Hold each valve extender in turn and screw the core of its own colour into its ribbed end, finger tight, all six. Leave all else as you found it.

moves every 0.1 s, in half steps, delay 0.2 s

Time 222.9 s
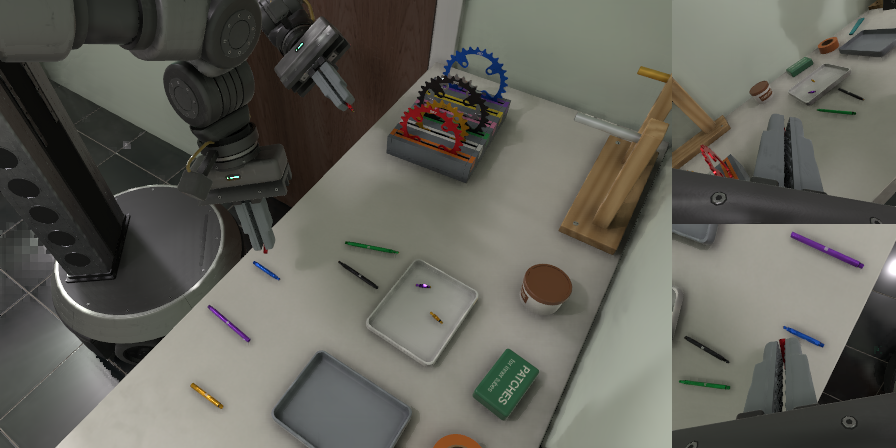C551 R479632353516596478405520522005e432537327 L504616401548518414428564473003e431605510

R542476541557592504500e489502495
R542478541556594513500e500502500
R542478539555592519500e503506504
R540480541554590527500
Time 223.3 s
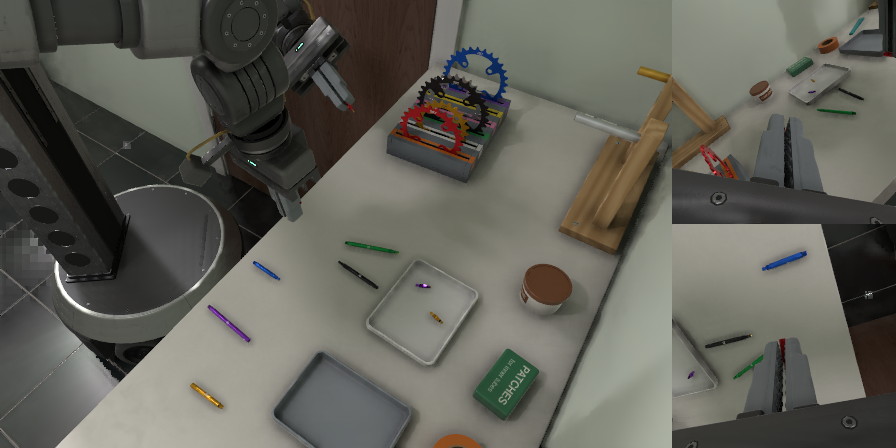C551 R486628361512599506435503576005e430538326 L504616402548518414428564473003e431606510

R540482541553590535500
R540482543550588544500
R540482545549584550500
R543482551548578556500
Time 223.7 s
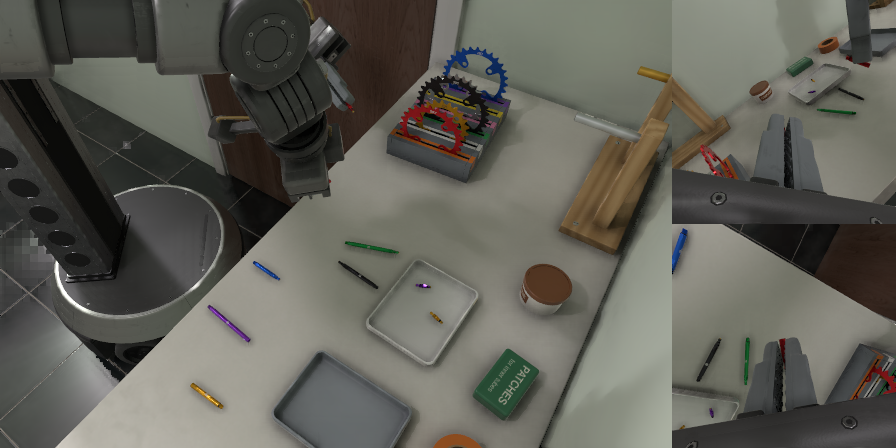C551 R495623369508592537498463593005e432540327 L504616402548518414428564473003e431606510

R544484555547572560500
R543484563538560555500
R539488567528542545500
R526492561516522526500
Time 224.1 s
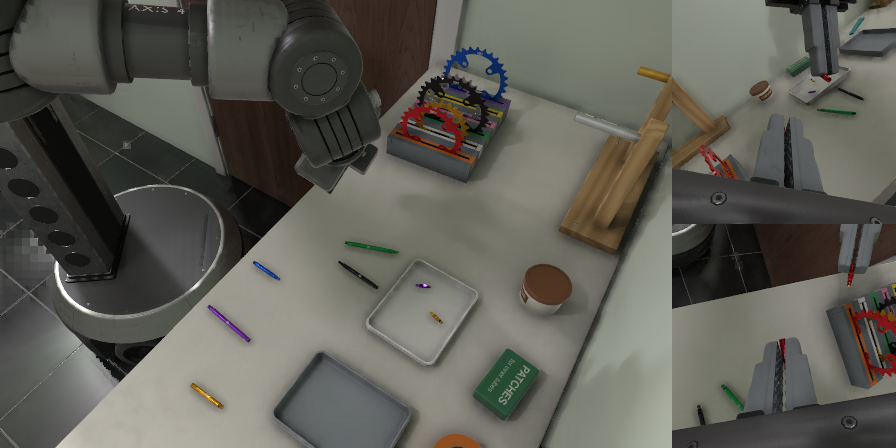C551 R505619381502575566569451553005e443548337 L505616402548518414428564473003e431606510

R513498549
R502498528500502500500
hold
hold
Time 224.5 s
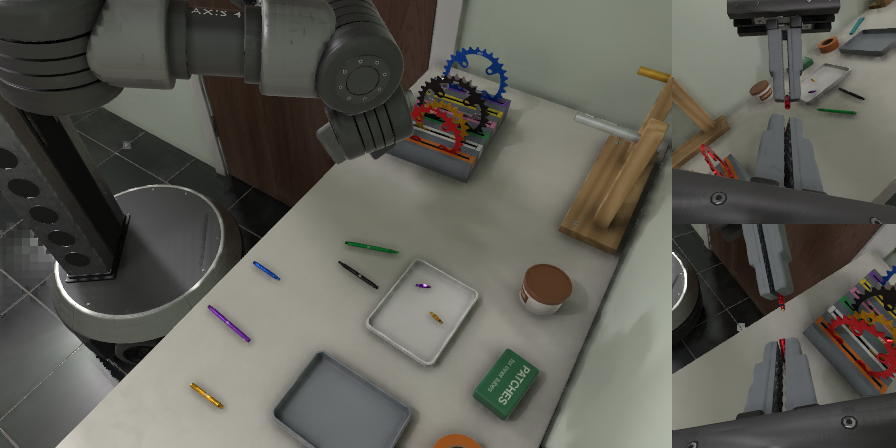C551 R509618393500569573583459538005e447552342 L505616402548518414428564473003e431606510

hold
hold
R499500504
R499500508
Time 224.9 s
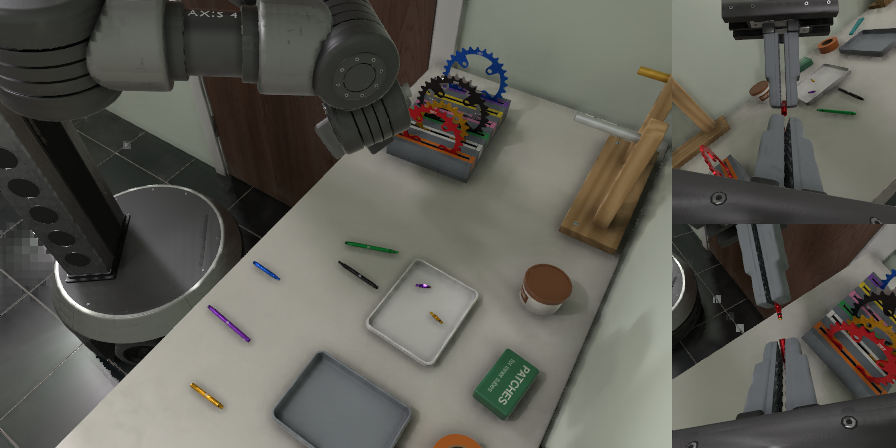C551 R509618393501568573583459538005e447552341 L505616402548518414428564473003e431606510

R497500510
R497500510
R497502508
R497500508e498512502
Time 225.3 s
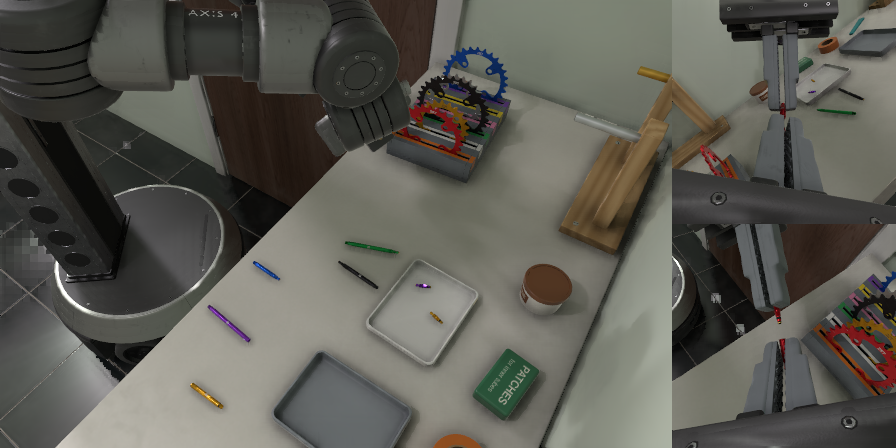C551 R509618395501569573583458538005e446552341 L505616402548518414428564473003e431606510

R495500509e498512500
R495498509e496512501
R497498506
R497498506
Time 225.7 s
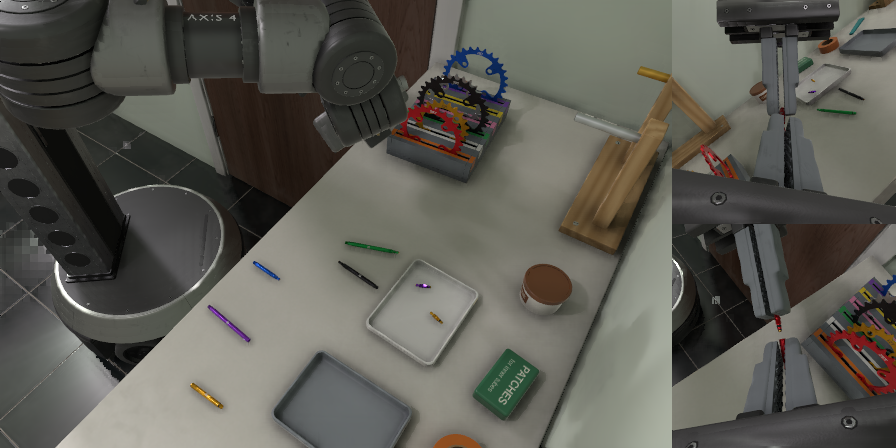C551 R509618396501569573583458538005e446554341 L505616402548518414428564473003e431605510

R495498507
R495498509
R497498506
R497498505
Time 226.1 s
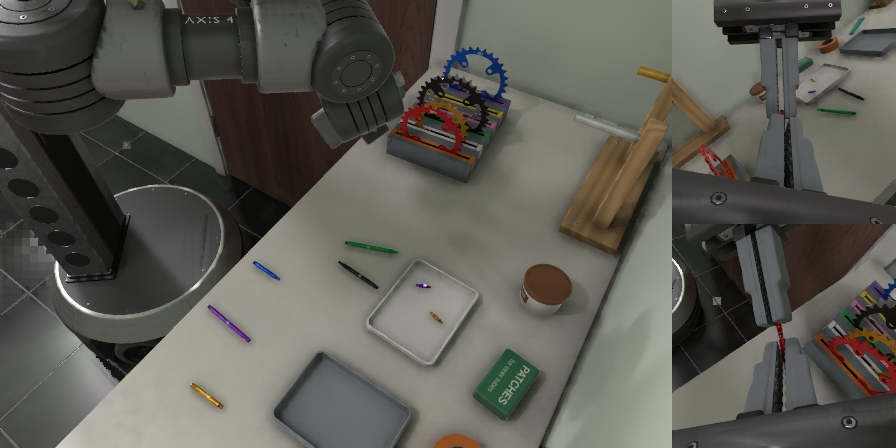C551 R508618398501569573583459538005e445555341 L505616402548518414428564473003e431605510

R499500504
R499500504
R499498504
R499498504
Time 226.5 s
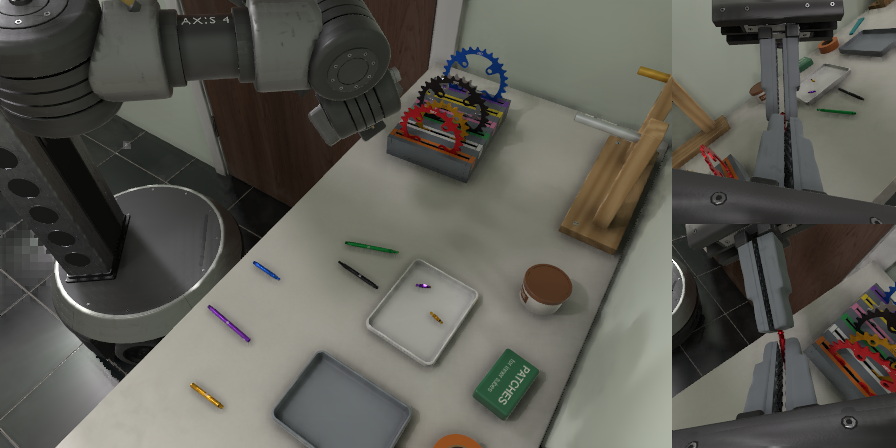C551 R507618399501568573583459538005e445555341 L505616402548518414428564473003e431605510

R497498505
R497500505
R500500500 L500500500
hold
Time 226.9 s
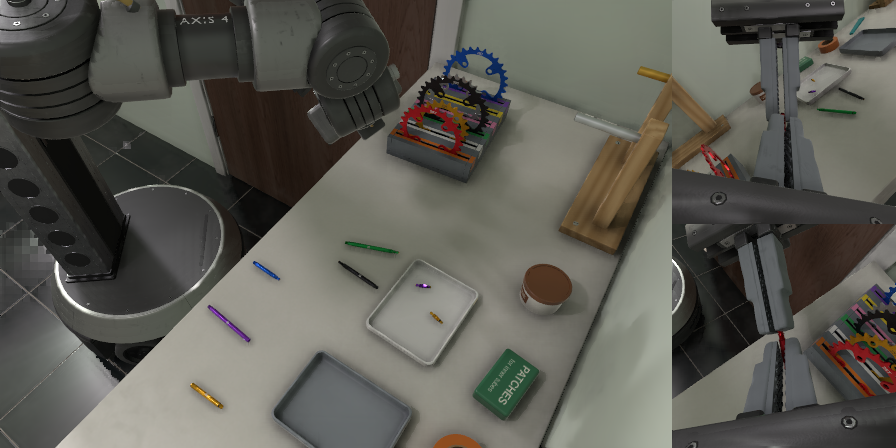C551 R507617399501569573583459538005e445556340 L504616402548518414428564473003e430605510

hold
hold
hold
hold
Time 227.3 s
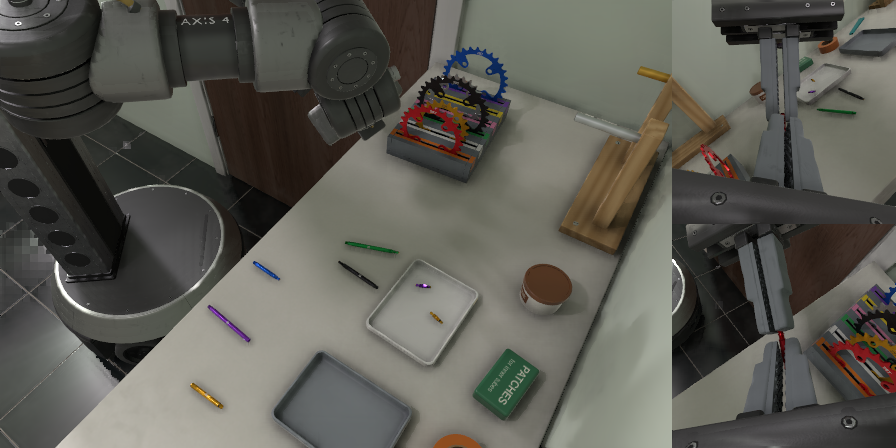C551 R507617399501569573583459538005e445555340 L505616402548518414428564473003e430605510

L498502500524508456500e505498503
L498504498547516413500
L498506498558522395500
L498506500558522393500
L498506502558522393500e542462525
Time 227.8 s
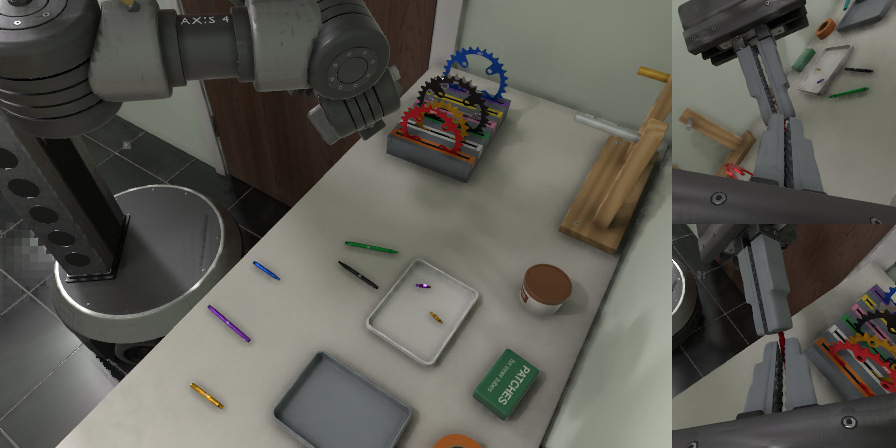C551 R507617399501569573583459538005e445555340 L504617401549517415467594500003e434603512

L500506502560522393500
L502506502560522393500
L502506502560522391500e537454507
L505504503558522393500
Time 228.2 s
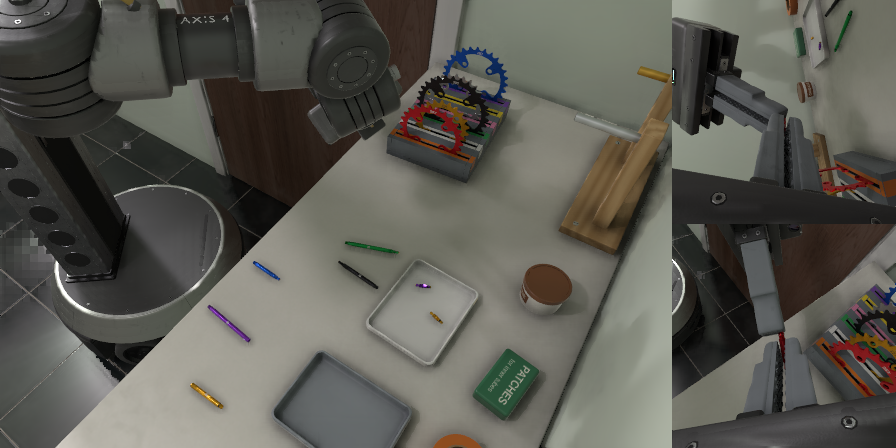C551 R507617399501569573583459538005e445555340 L504618402548517414543581540003e442595517

L505502503558522393500e534448499
L505502503558522393500
L505500503558520393500e529446488
L506498501558520393500
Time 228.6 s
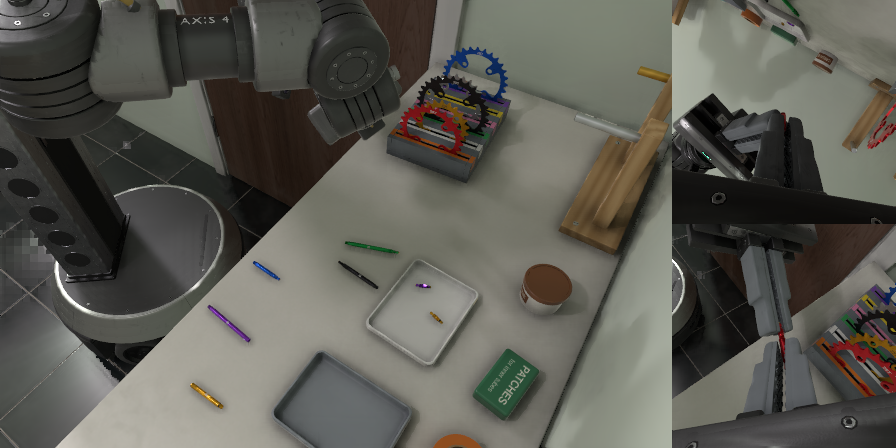C551 R507617399501569573583459538005e445555340 L505619403548517414587506549003e449585517

L506496501558522393500
L504496501558522391500e512464486
L504496501558520393500e507480491
L502494500558520393500e502494500
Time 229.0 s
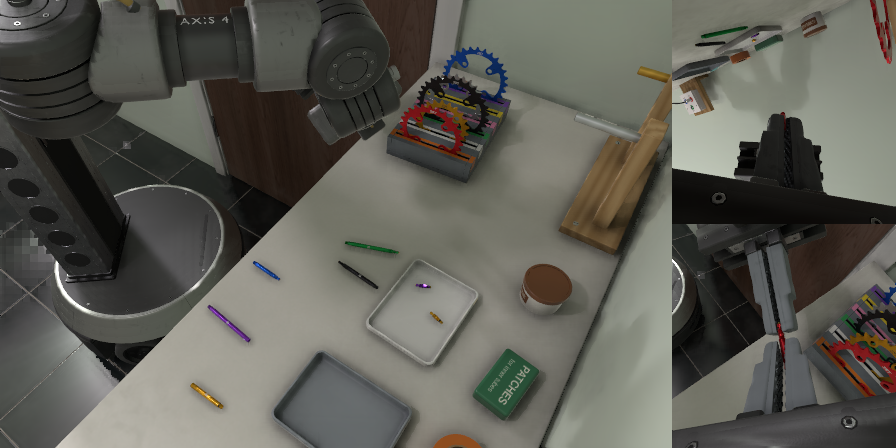C551 R507617399501569573583458538005e445555340 L506618403547517414565428522003e453575514

L502492500560522393500e504492501
L500494500558522391500e502494502
L500492498556522391500e502494498
L497494496558522391500e500496500
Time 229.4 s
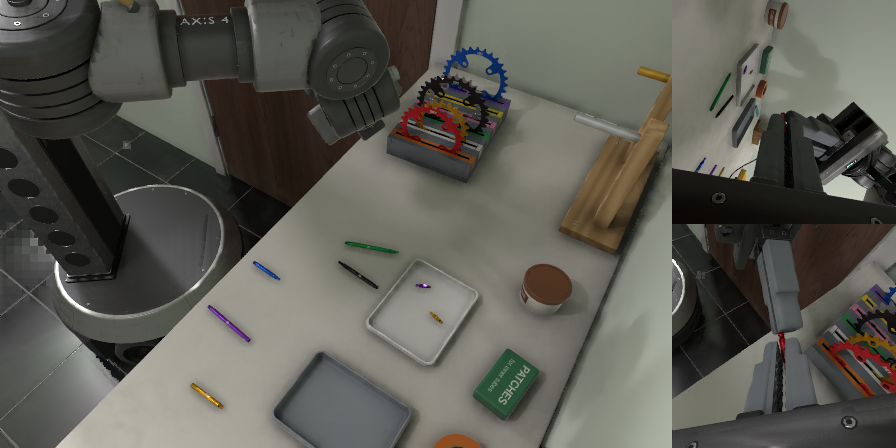C551 R507617399501569573583458538005e445555340 L507617403547518414506402482003e453574514

L495494497560522391500e502496500
L495496497558520393500e500498500
L494496497558522391500e500502500
L494498497558522393500e500500500
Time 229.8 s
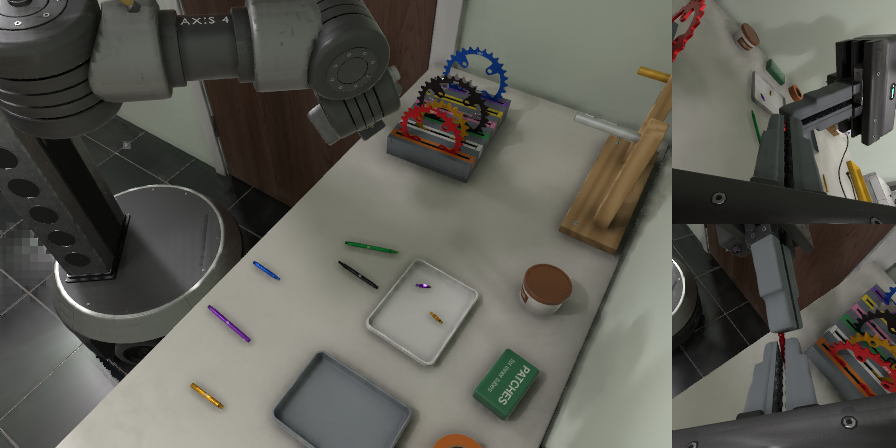C551 R507617399501569573583459538005e445555340 L506616403548518414435442451003e454572514

L494500497558522393500e500502498
L494500497560522391500e498502498
L494502497555522398510e496508501
L496502499535514435500
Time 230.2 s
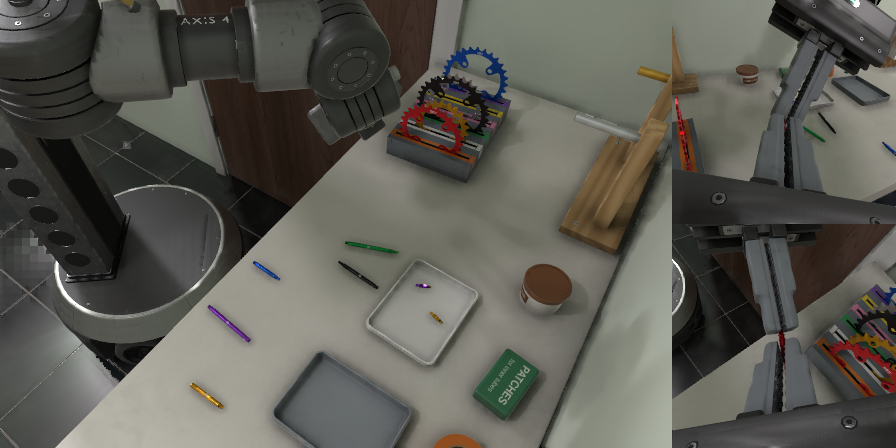C551 R507617399501569573583459538005e445555340 L505616402549518415416536459003e454572513

L498500500515506474500
R500500500
L500500500
hold
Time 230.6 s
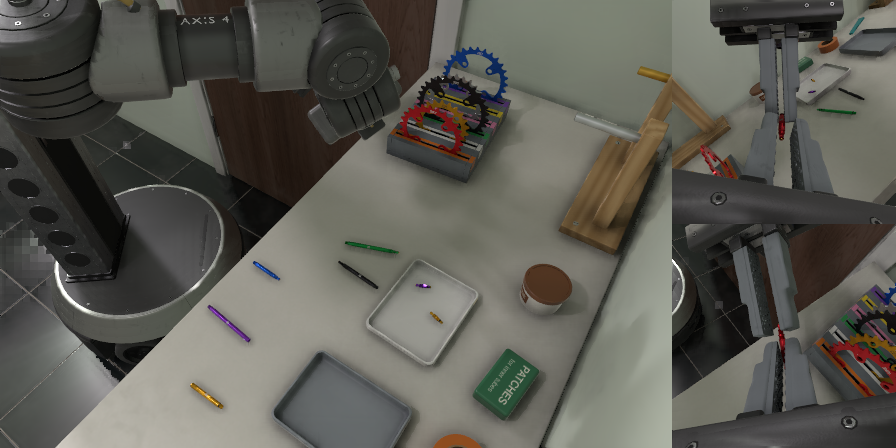C551 R507617399501569573583458538005e445555340 L505616402548518414429565473013e454572513

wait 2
L503504504
L505508505495498507500
L505506505476490544500
L502502502455484583500
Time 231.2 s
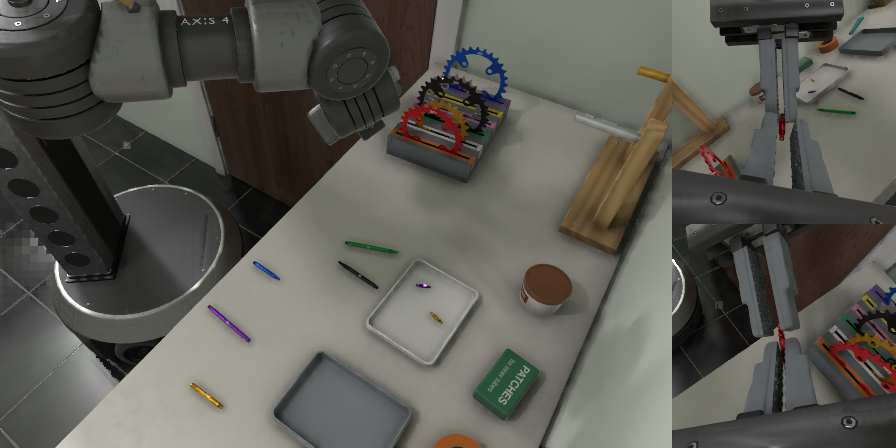C551 R507618399501569573583459538005e445556340 L505617402548518414428564473013e453573513

L500500502444480605500
L500500502442478607500
L498500500440478609500
L498500500440478609500
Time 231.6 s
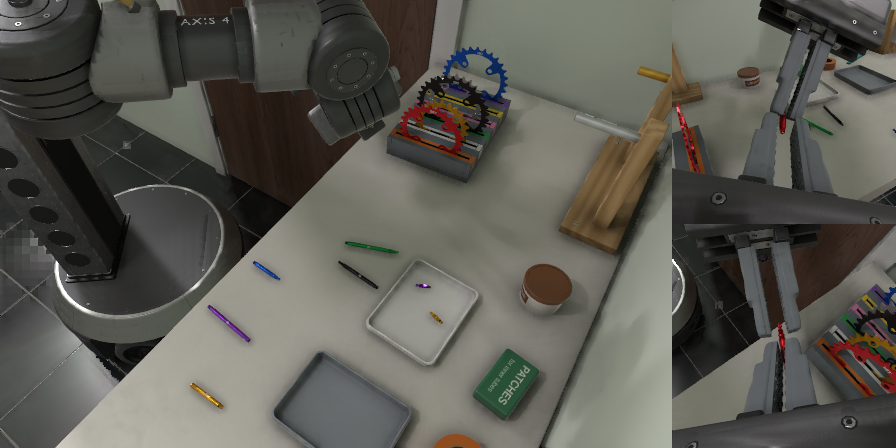C551 R507617399501569573583459538005e445556340 L506617402548518414413504452013e450583517

L500500502442478607500
L500498500442478607500
L500498500442480607500
L500500500442480607500
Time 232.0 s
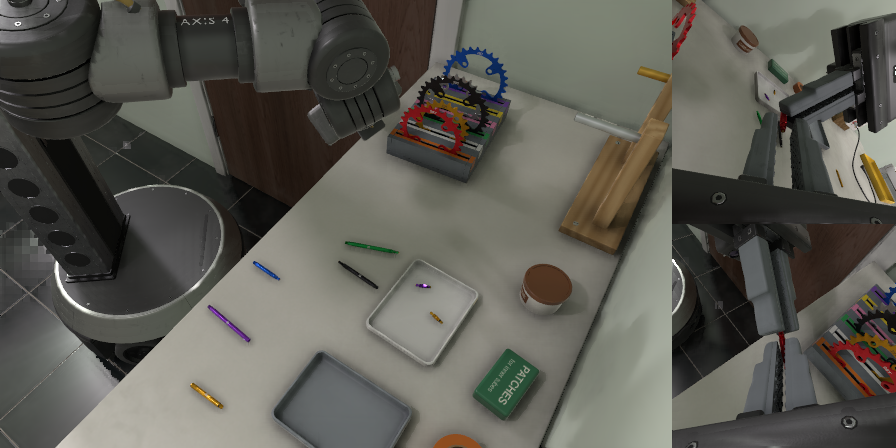C551 R507617399501569573583459538005e445556340 L505617402548518414450425457013e443594517

L500500500440478609500
L500500500442478607500
L500500500442478607500
L500500500442478607500e468522476
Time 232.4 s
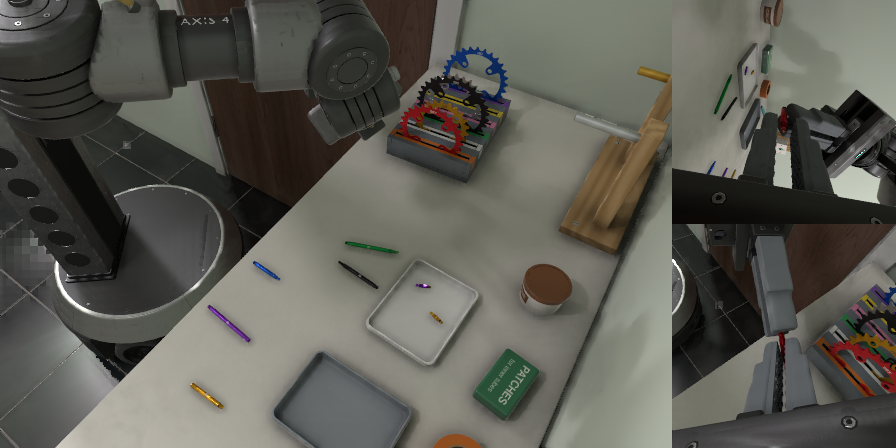C551 R507618399501569573583459538005e445556340 L506617402547517414516402489013e437600514

L498498500442478609500e484510488
L500498500442478607500e496502499
L500498500442478607500e500500500
L500500500440478607500e502500502
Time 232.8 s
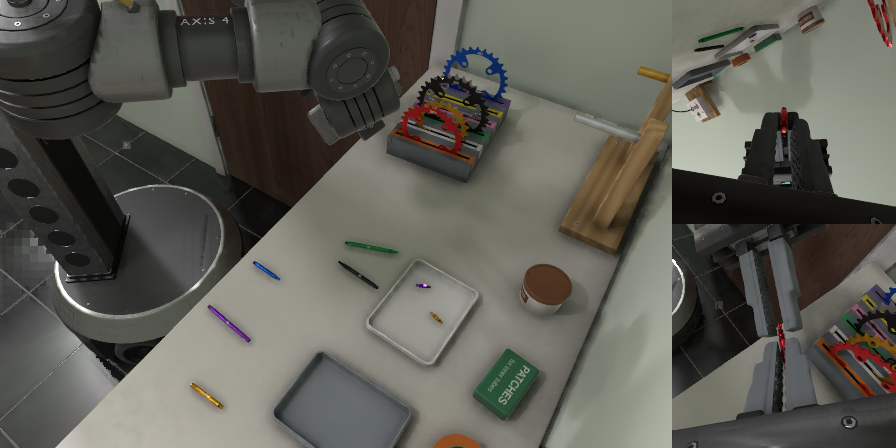C551 R507617399501569573583458538005e445555340 L505617402548517414581455536013e430605509

L500498500440480607500e500500500
L500500502442480607500e500500500
L500500500442478609500e500500500
L500500500440478609500e500500502
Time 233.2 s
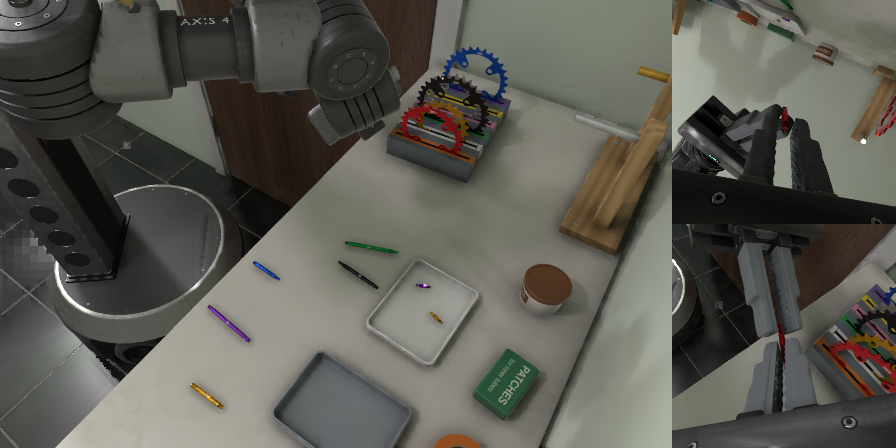C551 R507618399501569573583459538005e445556340 L506617402548517414577539551013e430605509

L500498500440478607500e502498502
L500500502442478607500e500498502
L498498502442478607500e500500500
L498500500442480607500e500502500
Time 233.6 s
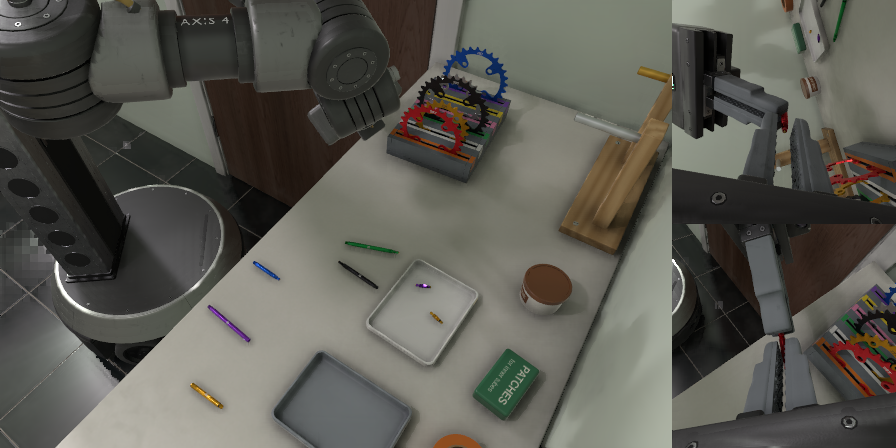C551 R507617399501569573583458538005e445555340 L506617402549517414514595527013e431605510

L500500500440480607500e500500500
L500500500445480600487e502498500
L500500500465486565500
Le502500502
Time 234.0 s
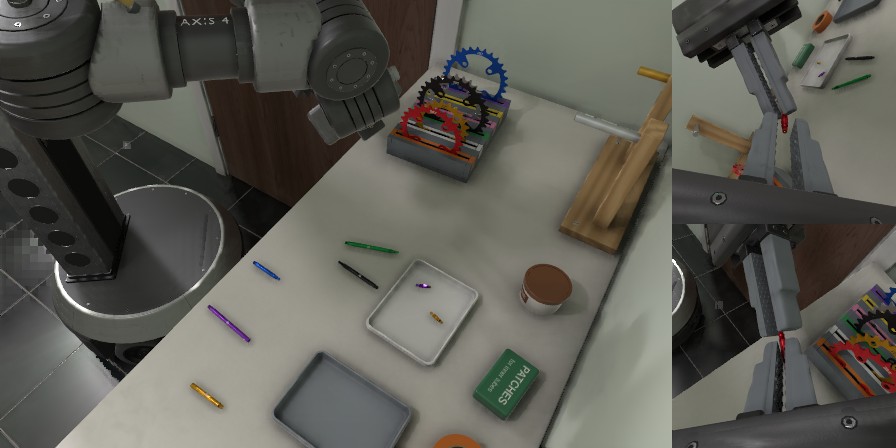C551 R507618399501569573583459538005e445556340 L505617402548518414449585489013e431605510

hold
L500498502500500500500
hold
L500500500
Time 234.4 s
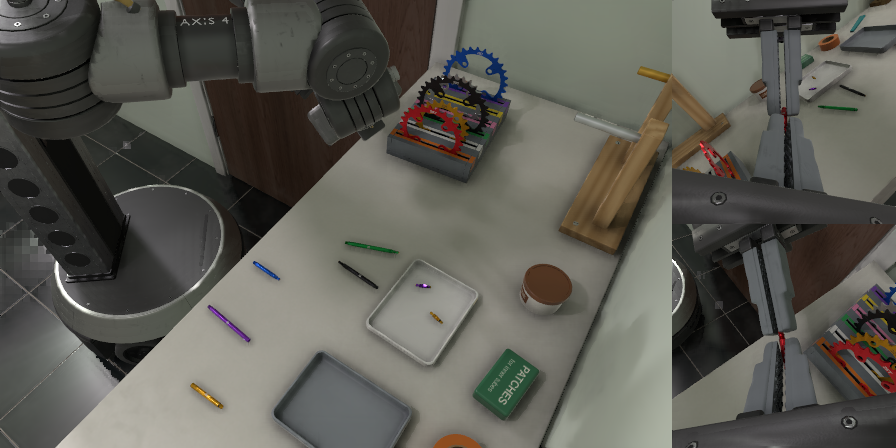C551 R507617399501569573583458538005e445556340 L505617402549518414428564473003e431605510

L500500500
hold
L500500500503502492500
L500500500524508456500e505496505
L500498500545516417500
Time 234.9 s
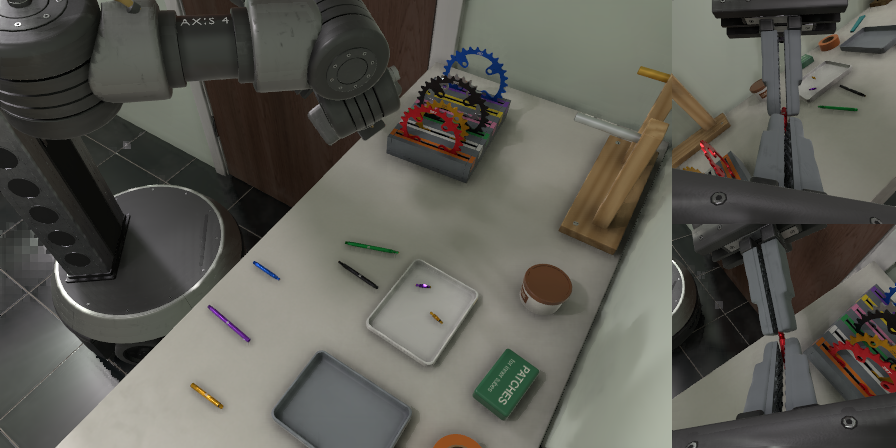C551 R507617399501569573583458538005e445556340 L505617402548518414428564473003e431605510

L500498500557520397500
L500498502558522391500
L500500500558522393500e542460525
L500498500558522393500
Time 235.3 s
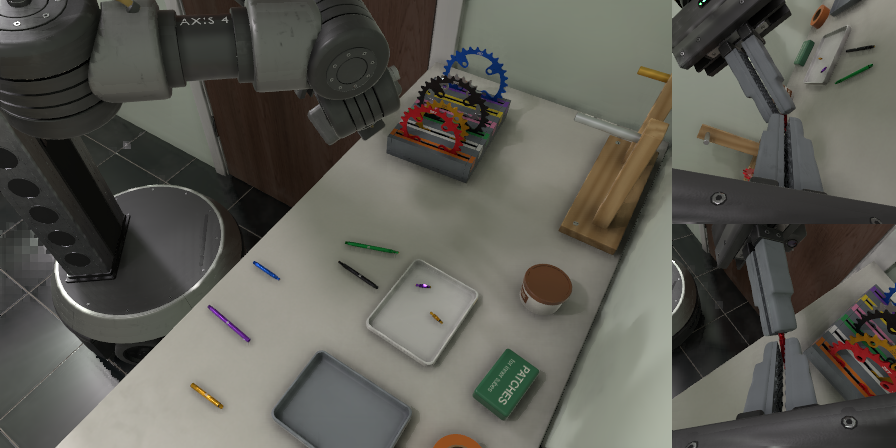C551 R507617399501568573583458538005e445555340 L505617402549517415476597506003e434603513

L500498500558522393500
L500498500558520393500e537452507
L500498500558520393500
L500498500558522393500
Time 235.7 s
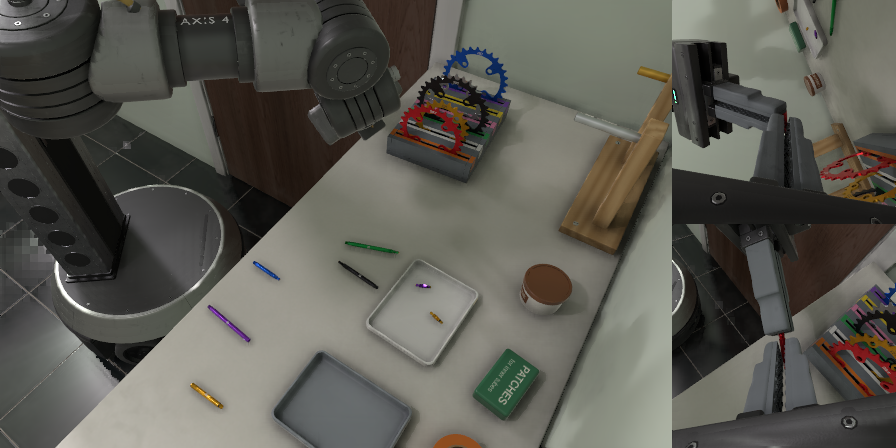C551 R507617399501568573583458538005e445555340 L505617402548517414559567546003e444592517

L500500500558522395500e529448492
L500498498558522393500
L498498498558522391500
L498498498558522391500
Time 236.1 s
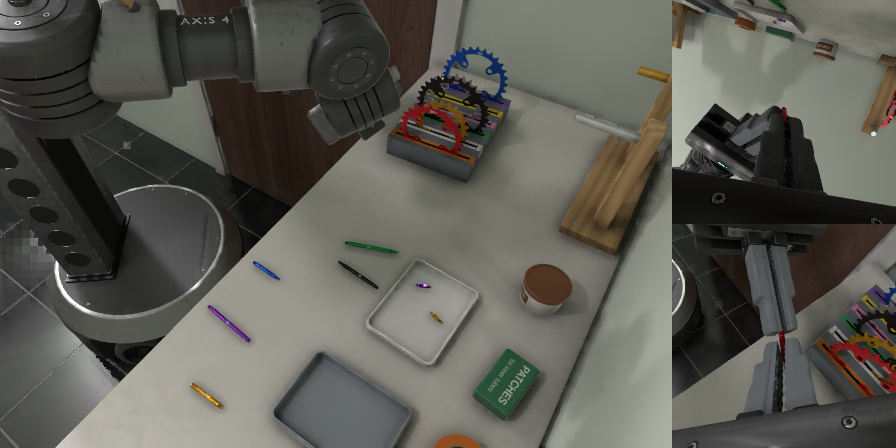C551 R507617399501568573583459538005e445555340 L506617402548517414588496548003e449584517

L498498500558520391500e514462484
L500498500558520391500e507478489
L500500500558522391500e501494496
L500500500558522393500e498504502
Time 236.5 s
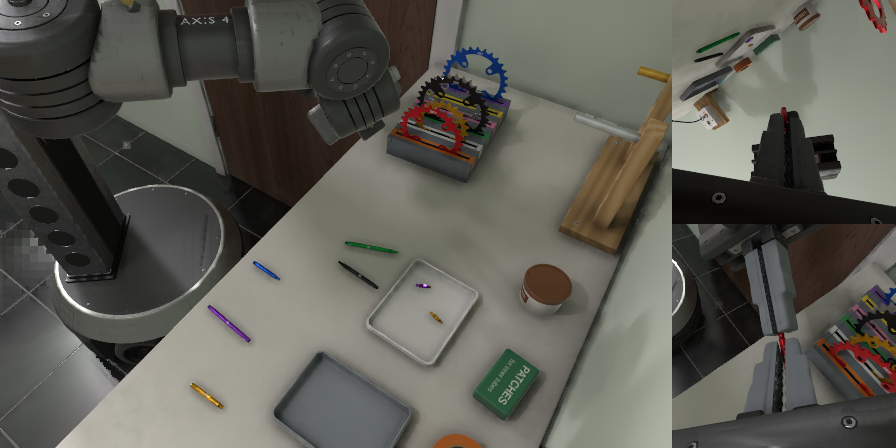C551 R507617399501568573583459538005e445555340 L506617402548517414558421517003e453575514

L498500500558522393500e500502502
L498500500560522391500e500500502
L498500500558522391500e500498500
L500500500558522391500e500500500
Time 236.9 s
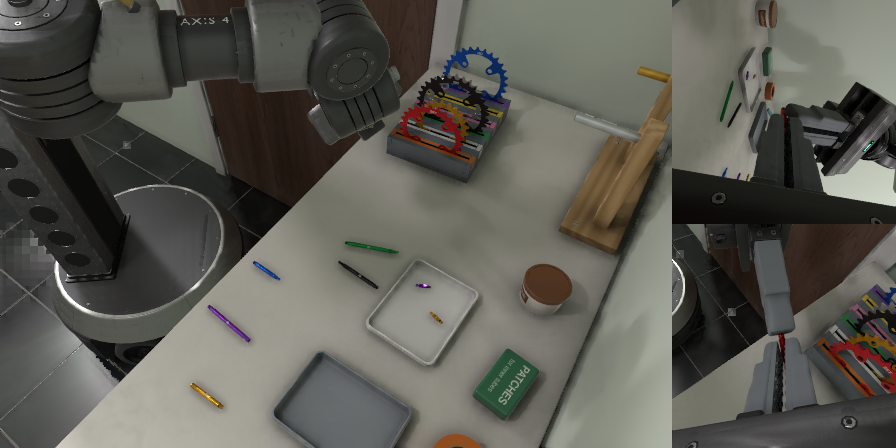C551 R507618399501569573583459538005e445555340 L506617402547518414486405472003e453574513

L500500500558522393500e500502500
L500500500558520393500e500502498
L500500500558522391500e499500496
L498500500558522391500e498504500
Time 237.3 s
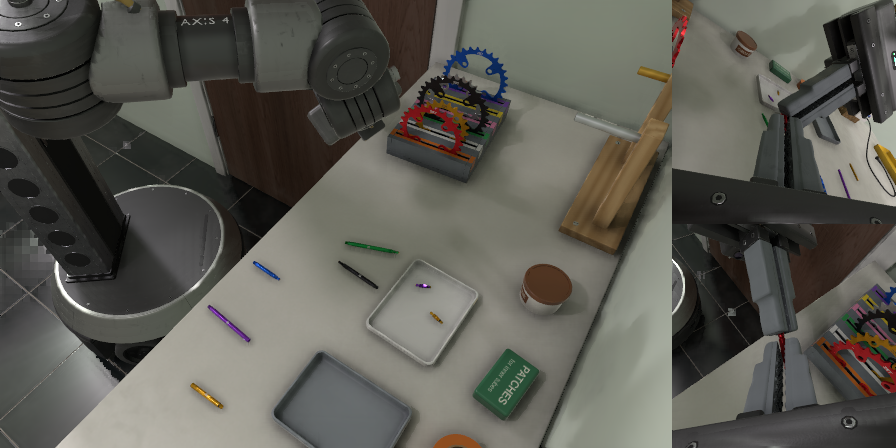C551 R507618399501569573583459538005e445556340 L506617402548518414424461449003e453574513

L500498500558522393500e498504502
L500500500555520400510e500502500
L500500500535512435500
hold
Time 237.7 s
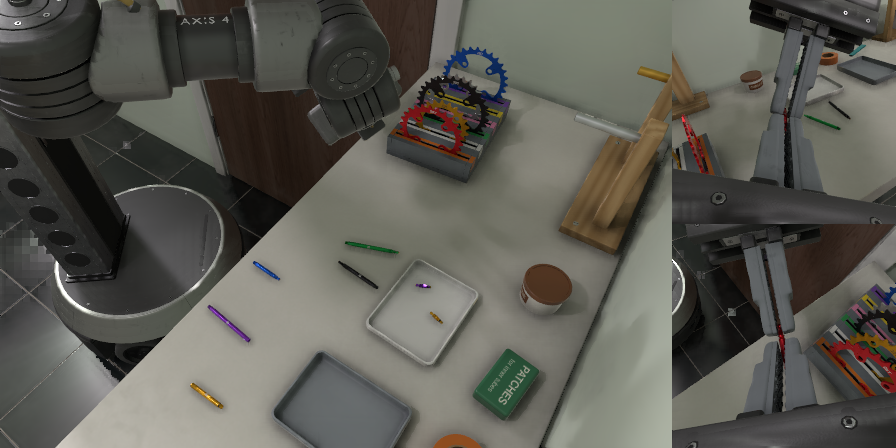C551 R507617399501569573583458538005e445555340 L506617402548518414422554467004e453574513

hold
hold
hold
L500500502478492543500
L500500500453484587500
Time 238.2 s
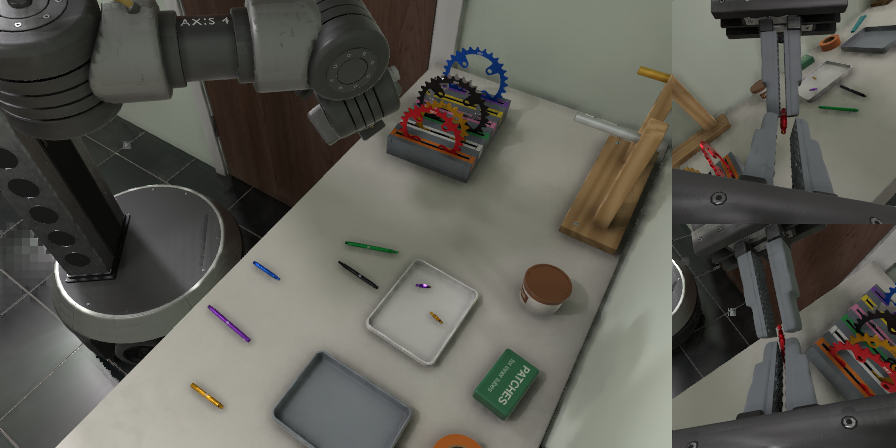C551 R507617399501569573583458538005e445556340 L506617402549518415428564472013e453574513

L498500500442480607500
L498498502440478607500
L500498502440478607500
L500500500442478607500
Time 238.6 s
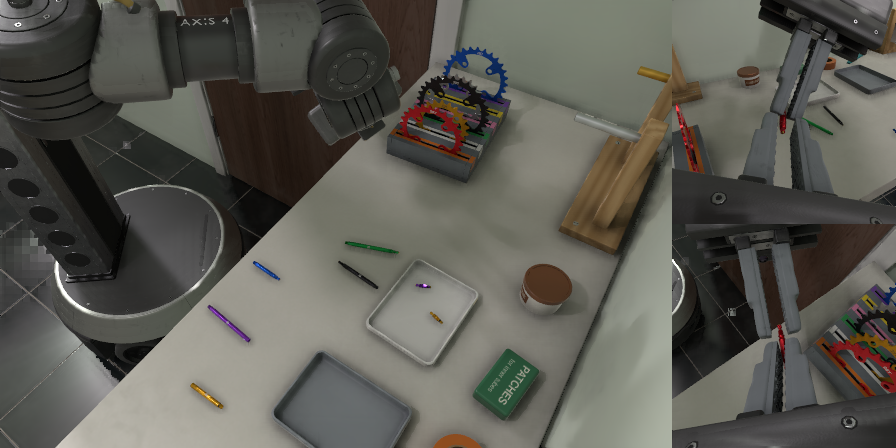C551 R507618399501569573583459538005e445556340 L506618402548518414412514454013e451580516

L500500500442478607500
L500500500440478609500
L500498500442480607500
L500498502442480607500
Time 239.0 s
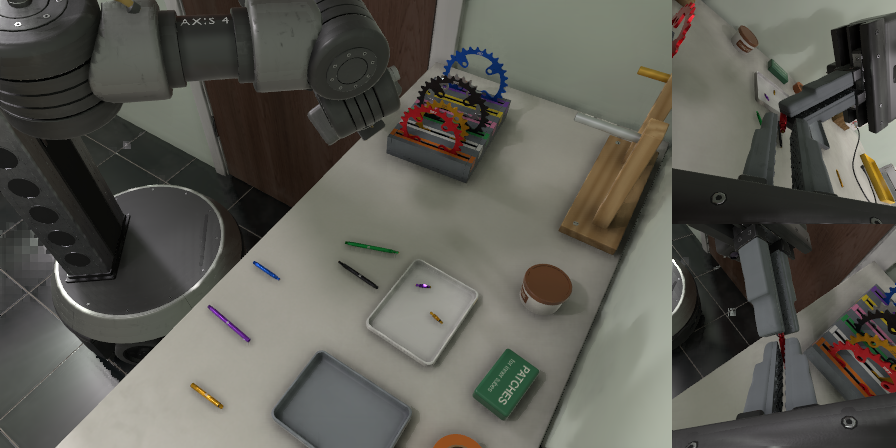C551 R507618399501569573583459538005e445556340 L506617402548518414450425457013e443594517

L500500502442478607500
L500500500442478609500
L500500498440478609500
L500498500442478607500e468520476
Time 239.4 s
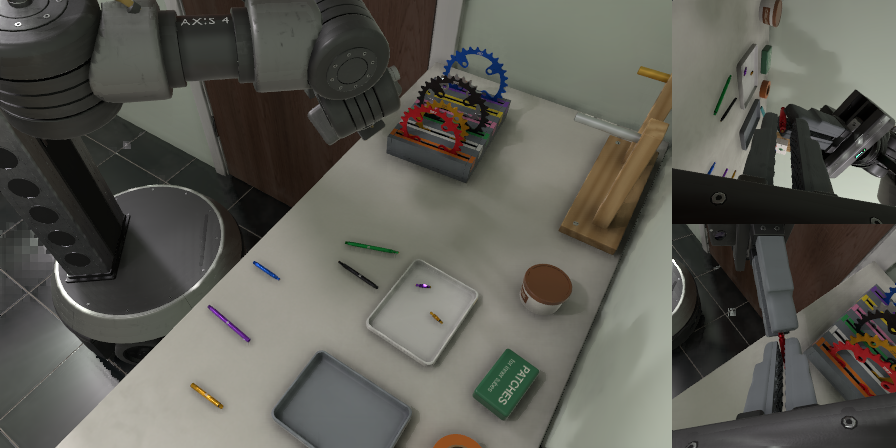C551 R507617399501569573583459538005e445556340 L506617402547517414515402488013e437600514

L498500500442478607500e485508490
L500498500442478607500e495502497
L500500500442478607500e498502500
L500498500440480607500e502500502
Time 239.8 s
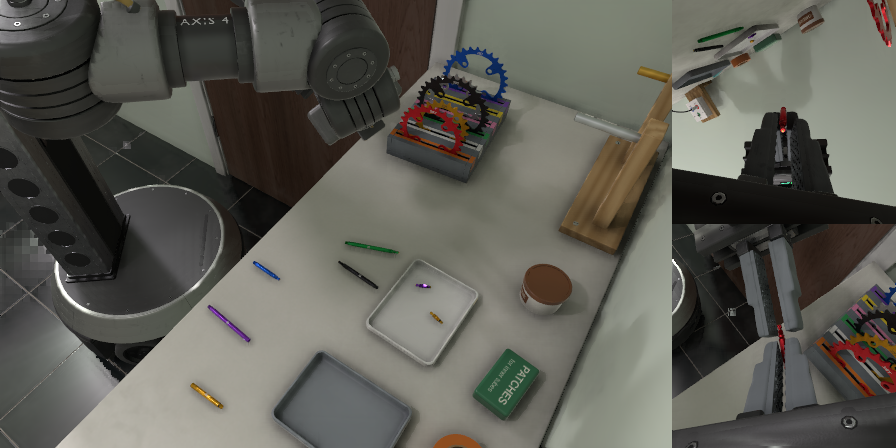C551 R507617399501569573583458538005e445555340 L505617402548517414581454536013e431605509

L500498502440480607500e503498504
L500500502440478609500e500500502
L500500500442478609500e500500502
L498500500442480607500e500500498
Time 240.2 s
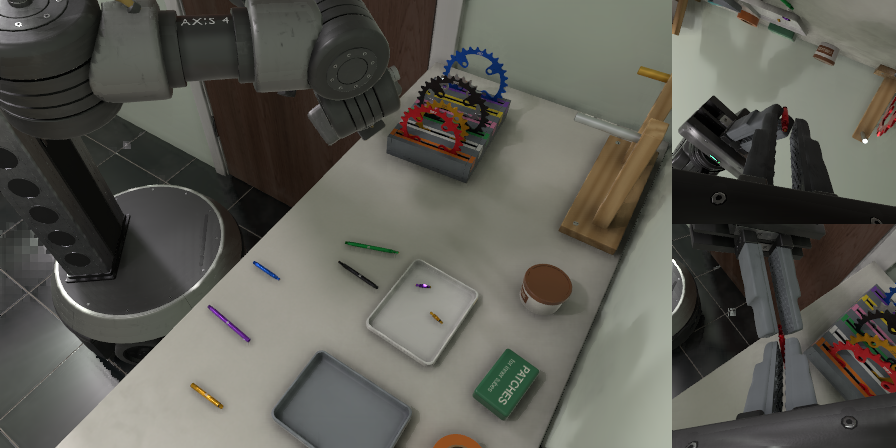C551 R507617399501569573583458538005e445555340 L506617402548517414577540551013e431605510

L500498500440478609500e500500500
L500500500440478609500e500500500
L500500500440478609500e502500502
L500500500442480607500e500498498
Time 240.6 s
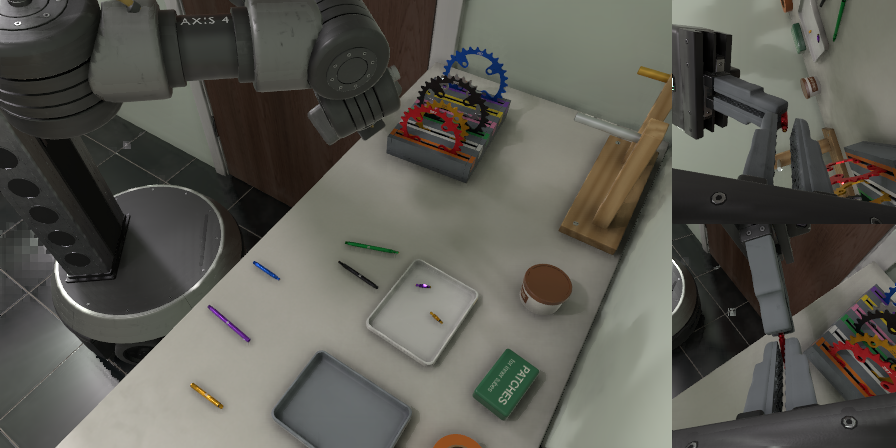C551 R507617399501569573583458538005e445555340 L506617402549517414524592532013e431605509

L500500502440478609500e498500498
L498500500443480603487e500500502
L498500500465486565500
hold
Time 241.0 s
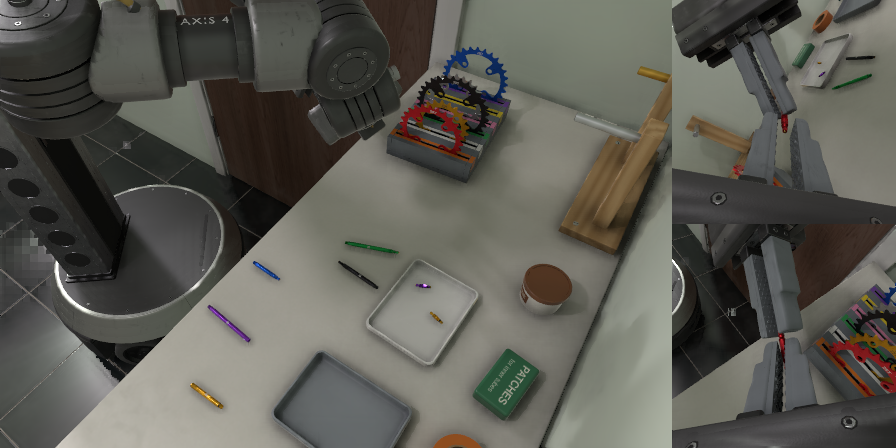C551 R507617399501569573583459538005e445556340 L506618402549518414441579483013e431605509

L500498500
hold
L500498502500500500500
hold
hold
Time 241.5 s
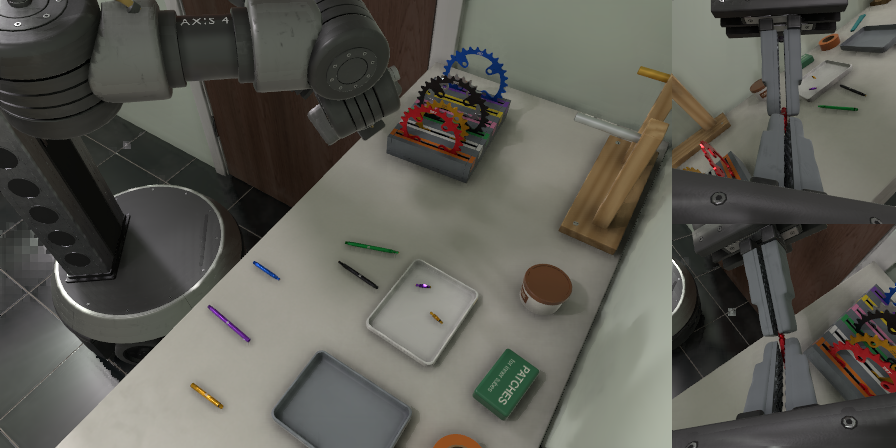C551 R507617399501568573583458538005e445556340 L506617402549518415428564473003e430605509

L500500500
L500500500503502492500
L500500500522508457500
L500498500545516417500
L500498500557520397500
L500498502558522393500
